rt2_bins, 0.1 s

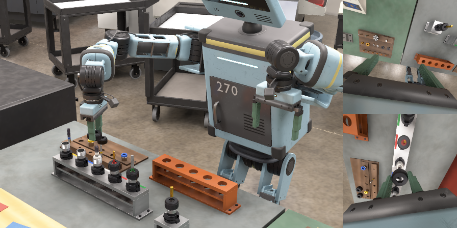R 565 -256 232, -1 -1 -100, 93 38 -1, 41. L 457 357 402, -1 -1 -100, 0 -100 1, 110. Base. Camera 1644 998 1021, -70 -59 -40, -65 76 0

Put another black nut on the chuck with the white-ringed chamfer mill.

0 128 128 119 129 127 126 182 128 128 128 128 128 128 0 128 128 128
